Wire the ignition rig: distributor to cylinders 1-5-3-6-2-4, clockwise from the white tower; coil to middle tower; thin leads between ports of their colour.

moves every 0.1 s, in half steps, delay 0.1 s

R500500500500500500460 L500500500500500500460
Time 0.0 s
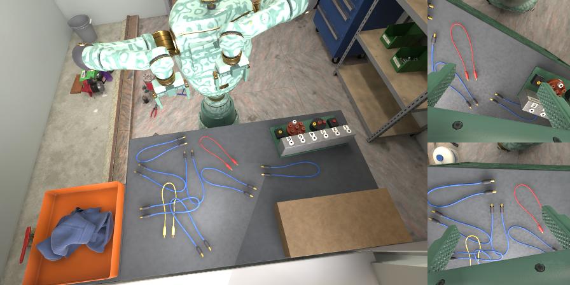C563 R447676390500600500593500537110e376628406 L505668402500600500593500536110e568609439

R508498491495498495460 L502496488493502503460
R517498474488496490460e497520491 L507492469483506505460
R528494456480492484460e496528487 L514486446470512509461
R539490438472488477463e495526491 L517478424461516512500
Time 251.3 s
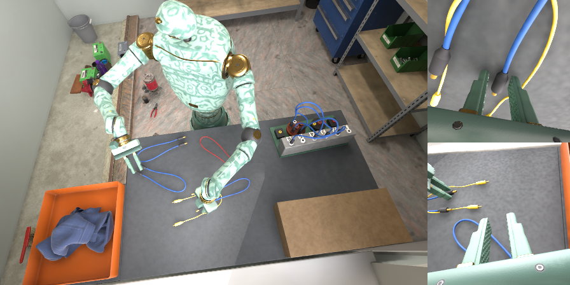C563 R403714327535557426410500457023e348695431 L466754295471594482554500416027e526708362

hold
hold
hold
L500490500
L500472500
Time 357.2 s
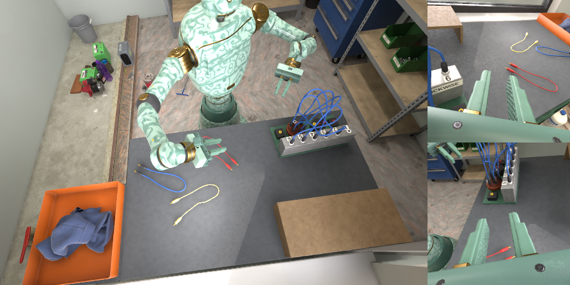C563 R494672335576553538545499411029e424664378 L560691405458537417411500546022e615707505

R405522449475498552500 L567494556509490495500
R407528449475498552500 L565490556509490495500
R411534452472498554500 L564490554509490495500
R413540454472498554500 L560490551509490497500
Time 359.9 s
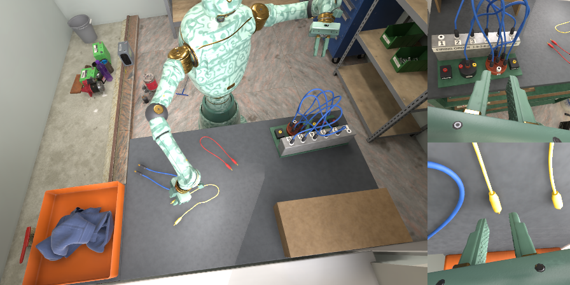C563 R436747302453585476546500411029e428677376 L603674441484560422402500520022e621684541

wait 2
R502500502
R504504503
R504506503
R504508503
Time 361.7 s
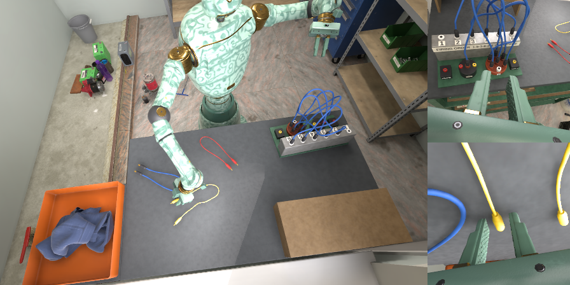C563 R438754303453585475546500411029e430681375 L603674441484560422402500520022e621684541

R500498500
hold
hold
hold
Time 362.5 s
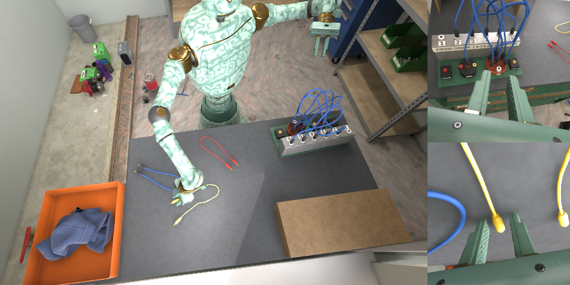C563 R438754303453585475546500411024e430681375 L603673441484560422402500520022e621684541

R500500500
hold
R500494502
R500478502
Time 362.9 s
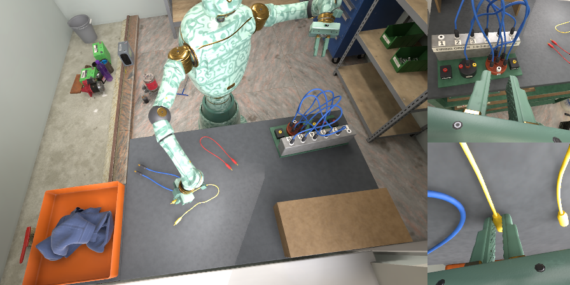C563 R438754303453584475546500411011e430681375 L603674441484560422402500520022e621684541

R500466500
R500468502
R500476502502500500500
hold
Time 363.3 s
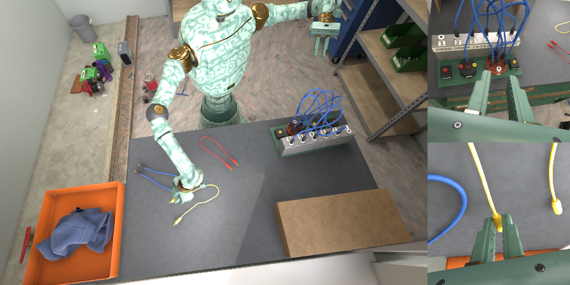C563 R438748303453585475546500411011e428677376 L603673441484560422402500520022e621684541

hold
hold
hold
R498496500 L500496502
R498482500e499486504 L498484502e498486502
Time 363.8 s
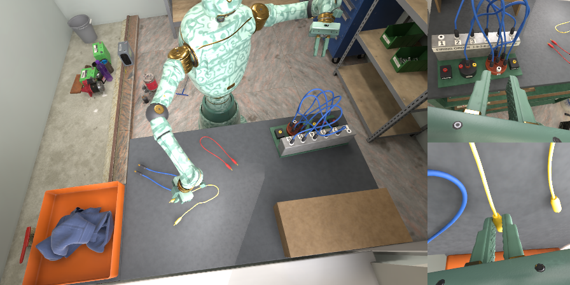C563 R438747303453585476546501411011e429677376 L603673441484560422402500520022e621684541

R500466502498500500500e501470506 L497466504e496470501
R500452502e505460507 L497452506e494458501
R498446502e507456507 L499448504e494454499
R500446502e507454507 L500446500e497452495
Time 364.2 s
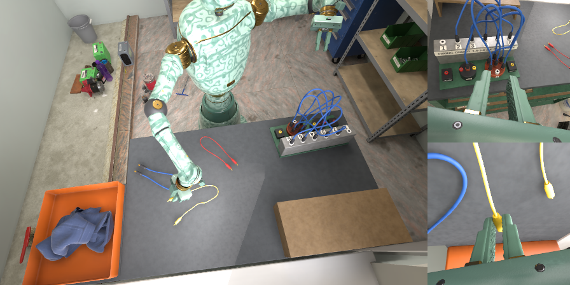C563 R438739303453584475546500411011e429671377 L602665441484560421402500520022e620678541

R502452500e509456506 L500452498e496454499
R500460500e511462506 L500462498e496460501
R500468500e513468504 L500470500e495464505
R500482500e513478504 L502480500e495470507
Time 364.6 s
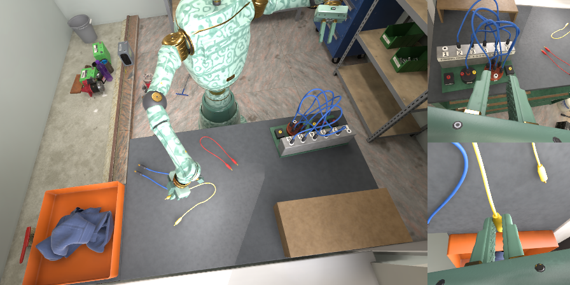C563 R438729303453585475546500411011e431662378 L602655441484560422402500520022e619668541

L502494500
hold
hold
hold
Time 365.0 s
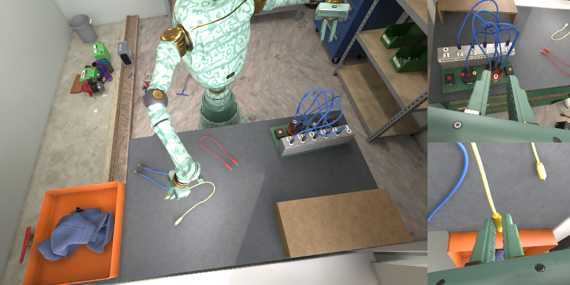C563 R438728303453584475546500411011e433659379 L603654441484560422402500520022e618664542

hold
R500474502 L498498502500500500528
R499450504
R502428513502500498500 L498498500
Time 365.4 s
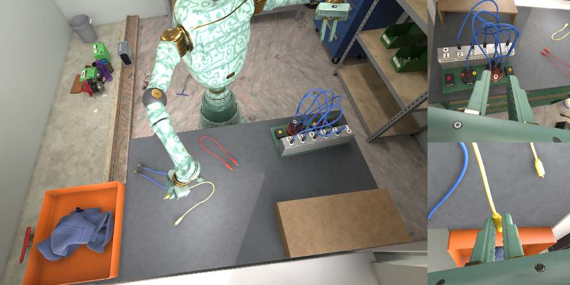C563 R438724303453584475546500411011e432658379 L603654441484560422402500520022e618664542

R504414521505502497500 L498498500
R505404527505502493500 L494500497
R506402534506502491500 L491502492
R508402538506502491500 L490502490500502500500
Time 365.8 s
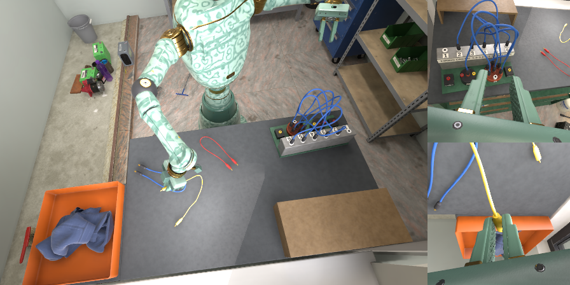C563 R439705308456587477546500411011e426647381 L602654440484560422402500520046e618664541

R507404542506502489500 L488502490
R510408550508504487500 L486504489498502500500
R512410561509504485500 L484506487
R514410571509504481500 L481508482
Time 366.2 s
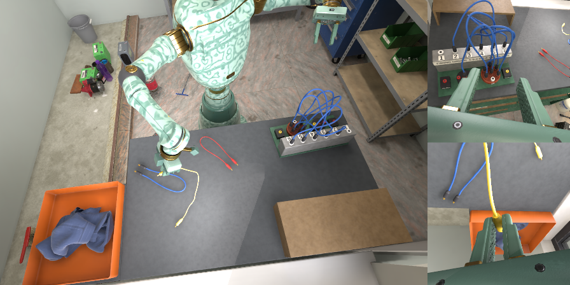C563 R441684318464591482545500411011e418637385 L599655437483559421402500522050e619665539

R513414577512504480500 L477508480500502500500
R514414582514504478500 L474510477498504500500
R516414584514504478500e469478529 L472514473
R520412585512504476500e473482526 L469518470500502502500
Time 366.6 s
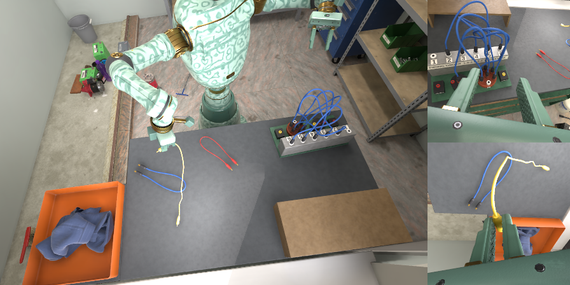C563 R444665335478597489543500410011e409629393 L594658432481559421403500524050e619667534

R524410581513506474500 L465520468498504500500
R531402568515506472500 L460526463498504500500
R539398554515506472500 L456534460498504502500
R551412547513506472500 L453540453498506502500
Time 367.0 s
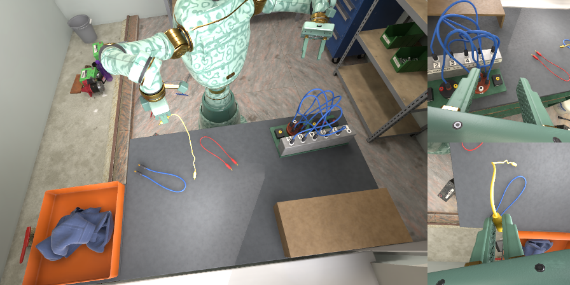C563 R450642353500600500538500408011e406620399 L584664423478558421404500526050e619671523

R561434545511506471500 L450546451498506500500
R568464542511508471500 L446548448498506500500
R573490537511508473500 L444550448498506502500
R583500525509508473500 L441556445498506502500
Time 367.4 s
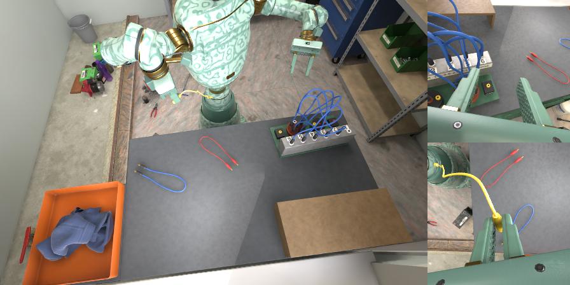C563 R463633361518598507534500406011e408619399 L574673413475557422405500531050e617676515

R594500510509508473500 L439560443498506500500
R605498502508508477500 L439564441498506500500
R612498499506508479500 L441566443496506501500
R609498501505508483500 L444564448496506501500
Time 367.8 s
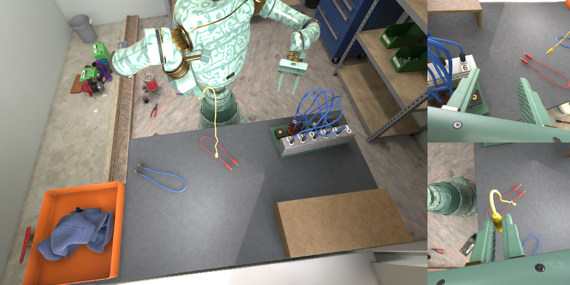C563 R484633363535593511529501404011e415624392 L561687400471555422406500535050e611685502

R604498500503508484500 L449558453498504500500
R595500500502506488500 L456552460498504500500
R585502499502506490500 L463546465498504502500
R575500499 L471538471
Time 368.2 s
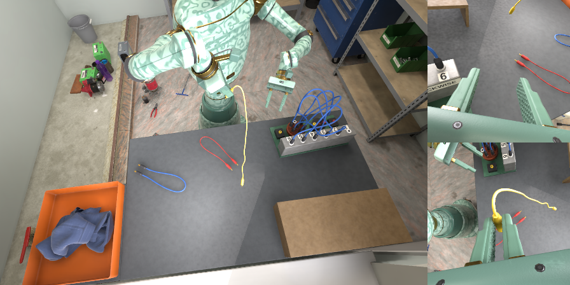C563 R506633363544589512525501403011e428625387 L550699390467554422408500539050e603693493

R565500499499504496500 L474532477498502500500
R553500499499504496500 L479526482
R541500499 L484520485500502500500
R528500501 L490514490
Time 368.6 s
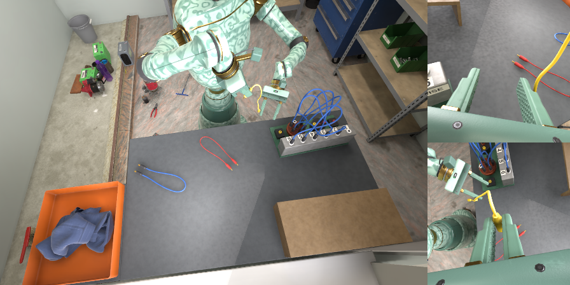C563 R520633363547587511522500403011e440625385 L544707384466553423409500540050e596698488

R520500501500502500500 L491508494
R510498502 L496504499
hold
hold
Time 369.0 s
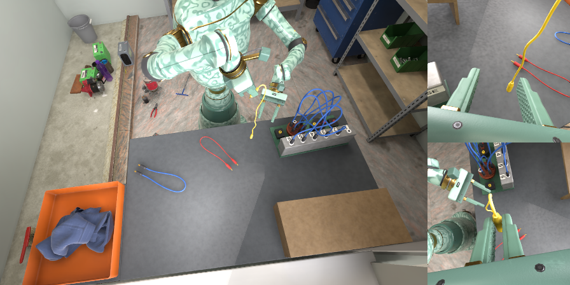C563 R523633363547587511522501402011e443624385 L543708383466553423409500541050e595698487

hold
hold
hold
hold
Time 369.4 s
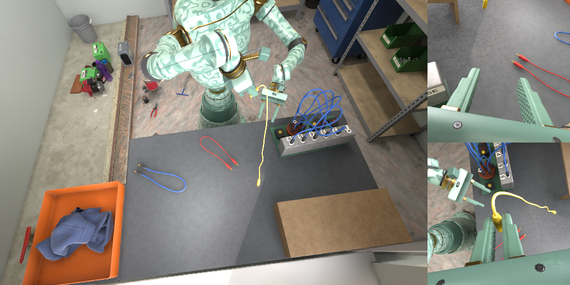C563 R523633363547587511522501402011e442624385 L543708383466553423409500541050e596698487

hold
hold
hold
hold
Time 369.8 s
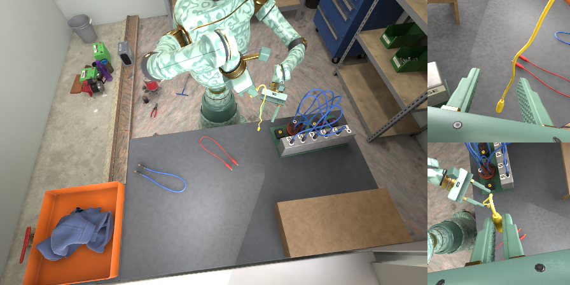C563 R523633363547587511522501402011e442624385 L543708383466553423409500541050e596698487

hold
hold
hold
hold
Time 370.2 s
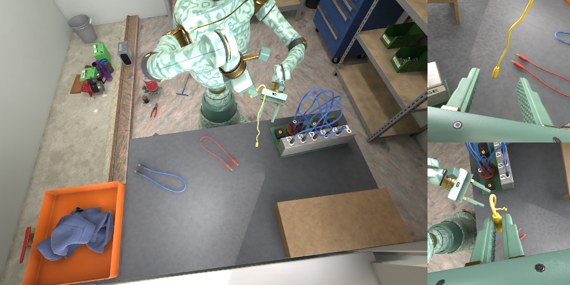C563 R523633363547587511522501402011e442624385 L543708383466553423409500541050e596698487

hold
hold
hold
hold
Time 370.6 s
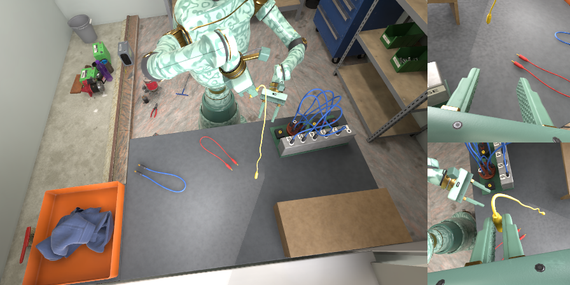C563 R523633363547587511522501402011e442624385 L543708383466553423409500541050e596698487

hold
hold
hold
hold
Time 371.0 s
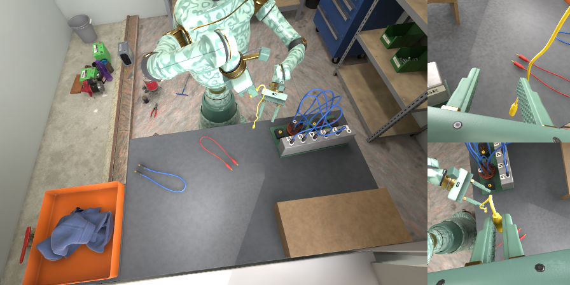C563 R523633363547587511522501402011e442624385 L543708383466553423409500541050e596698487

hold
hold
hold
hold
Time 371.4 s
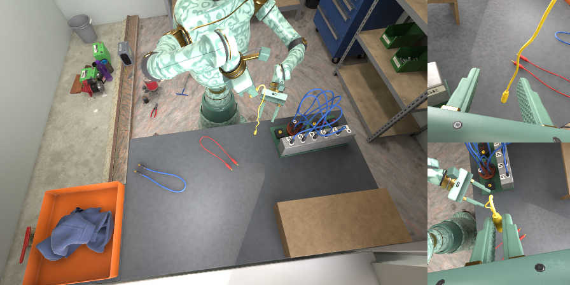C563 R523633363547587511522501402011e442624385 L543708383466553423409500541050e596698487

hold
hold
hold
hold
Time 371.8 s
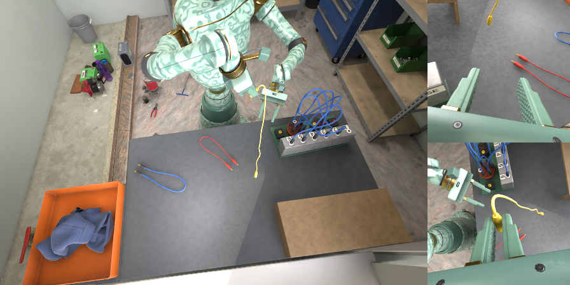C563 R523633363547587511522501402011e442624385 L543708383466553423409500541050e596698487

hold
hold
hold
hold
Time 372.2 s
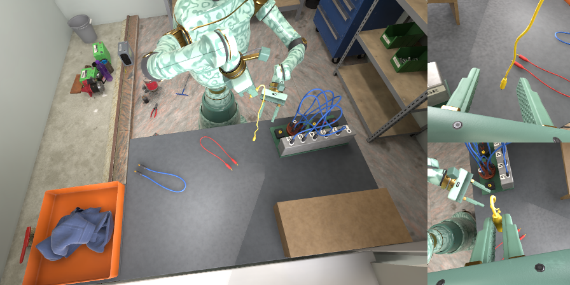C563 R523633363547587511522501402011e442624385 L543708383466553423409500541050e596698487

hold
R504500503
R510500504
R513498506
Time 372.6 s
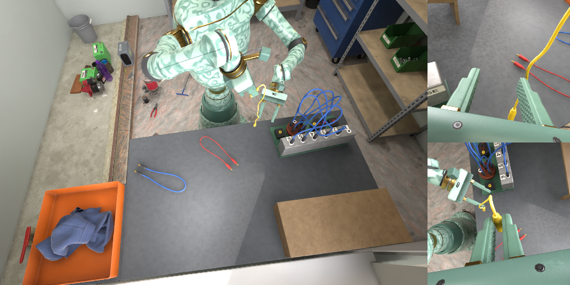C563 R524633363547587511522501402011e443624385 L543708383466553423409500541050e596698487

R517498509
R518498511
R521498510
R525498510
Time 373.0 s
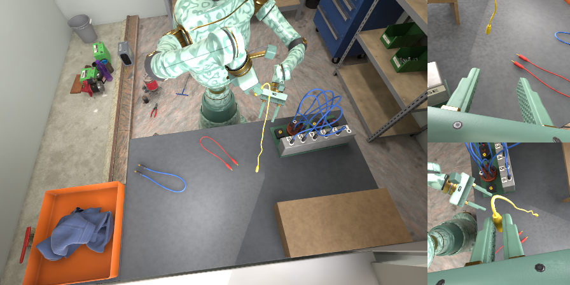C563 R528633365547587511522501402011e445624386 L543708383466553423409500541050e596698487

R530498513
R534498516
R537498519
R538498517498500498500
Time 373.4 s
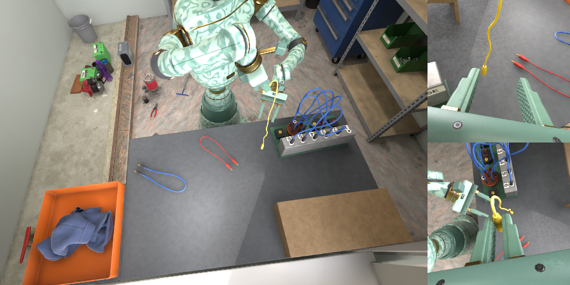C563 R534633368547587511522501402011e451623386 L543708383466553423409500541050e596698487

R536500516
R530500513
R526498513
R524498512
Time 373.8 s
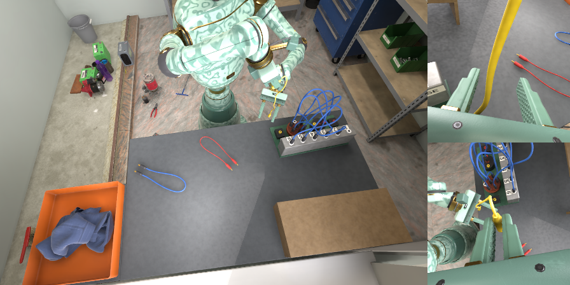C563 R542633371548587511522500402011e457623387 L543708383466553423409500541050e596698487

R521498510
R517498509
R513498506
R509498506
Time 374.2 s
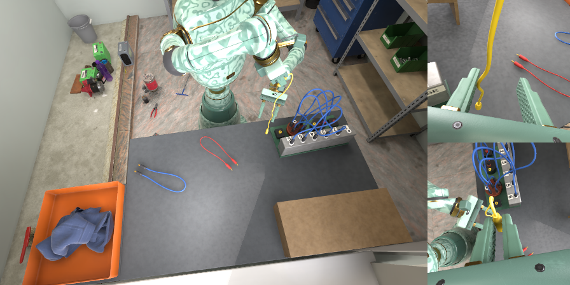C563 R547633373548587511522500402011e461622388 L543708383466553423409500541050e596698487

R507498505
hold
hold
hold
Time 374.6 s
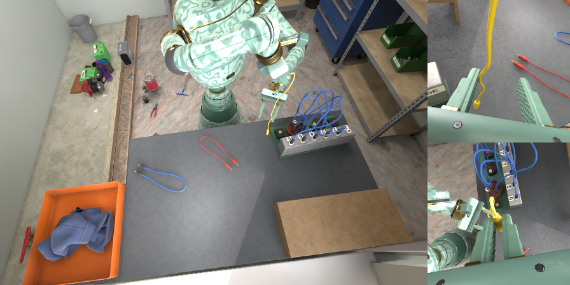C563 R548633374548587511522500402011e462622389 L543708383466553423409500541050e596698487

hold
hold
hold
hold
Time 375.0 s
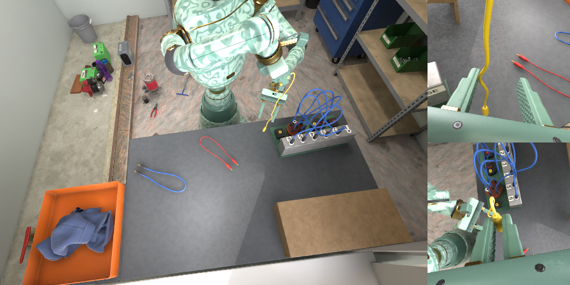C563 R548633374548587511522500402011e462622389 L543708383466553423409500541050e596698487

hold
hold
hold
hold
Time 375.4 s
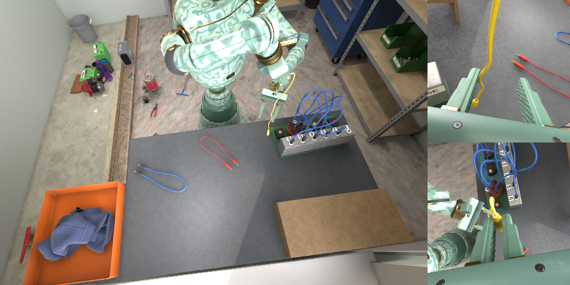C563 R548633374548587511522500402011e462622389 L543708383466553423409500541050e596698487

hold
hold
hold
hold
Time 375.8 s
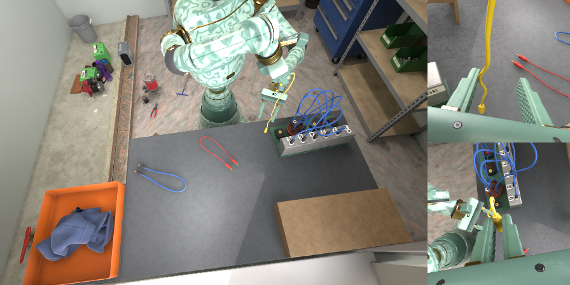C563 R548633374548587511522500402011e462622389 L543708383466553423409500541050e596698487

hold
hold
hold
hold
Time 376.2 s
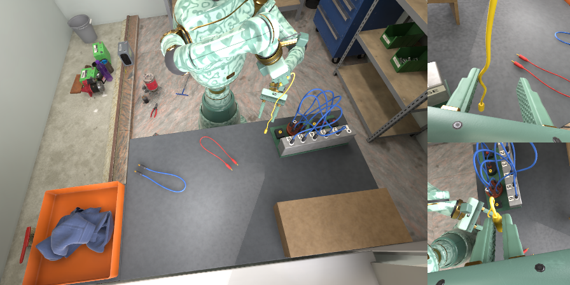C563 R548633374548587511522500402011e462622389 L543708383466553423409500541050e596698487

hold
hold
hold
hold
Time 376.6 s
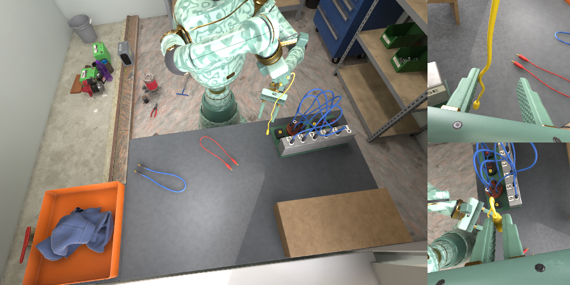C563 R548633374548587511522500402011e462622389 L543708383466553423409500541050e596698487

hold
hold
hold
hold
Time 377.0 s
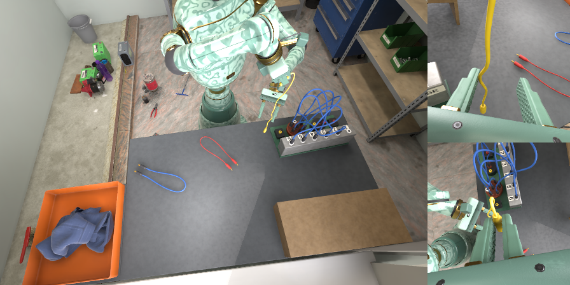C563 R548633374548587511522500402011e462622389 L543708383466553423409500541050e596698487

hold
hold
hold
hold
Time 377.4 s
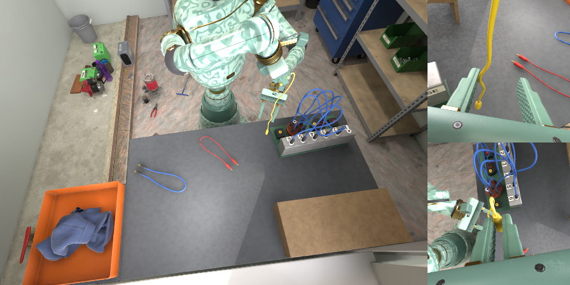C563 R548633374548587511522500402011e462622389 L543708383466553423409500541050e596698487

hold
hold
hold
hold
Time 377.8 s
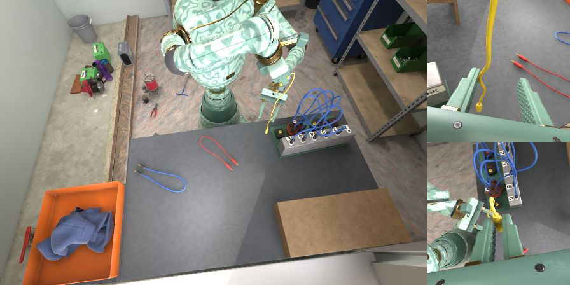C563 R548633374548587511522500402011e462622389 L543708383466553423409500541050e596698487

hold
hold
hold
hold
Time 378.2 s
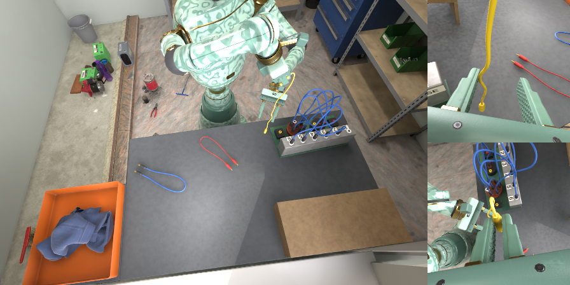C563 R548633374548587511522500402011e462622389 L543708383466553423409500541050e596698487

hold
hold
hold
hold
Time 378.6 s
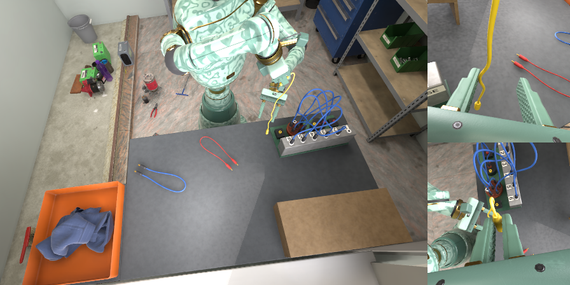C563 R548633374548587511522500402011e462622389 L543708383466553423409500541050e596698487

hold
hold
hold
hold
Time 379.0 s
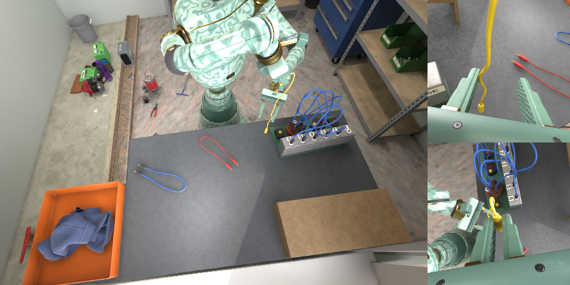C563 R548633374548587511522500402011e462622389 L543708383466553423409500541050e596698487

hold
hold
hold
hold
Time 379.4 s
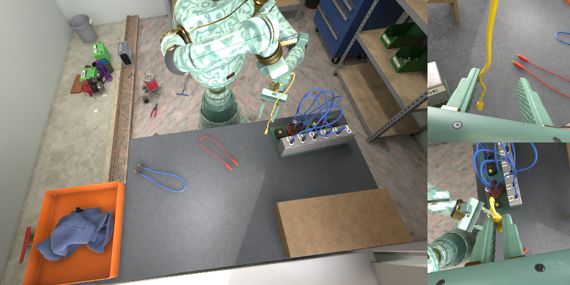C563 R548633374548587511522500402011e462622389 L543708383466553423409500541050e596698487

hold
hold
hold
hold
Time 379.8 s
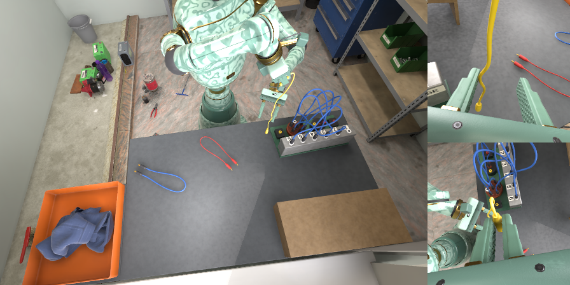C563 R548633374548587511522500402011e462622389 L543708383466553423409500541050e596698487

hold
hold
hold
hold
